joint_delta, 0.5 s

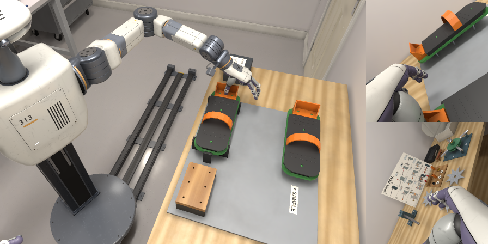R joints 25 69 7 142 -122 71 -43, 483 -259 328, 64 74 -20, 69 -67 -29, 96, tips 15 -12 123, 21 106 124, 4 106 125, -13 107 122, -28 104 102. L joints 100 109 -99 109 -115 49 -148, 427 611 106, 16 7 -99, -90 -39 -17, 96, tips 13 13 122, 24 -106 124, 6 -107 125, -10 -40 66, -22 -39 59. Torso joints 643. Base. Camera 788 -139 880, -43 48 -76, 75 66 -1

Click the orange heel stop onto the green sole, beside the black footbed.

R497499501501498499500500 L472495450482465427531500t505497501i500500500m500499500r500500500l501499501 T498 B500500500
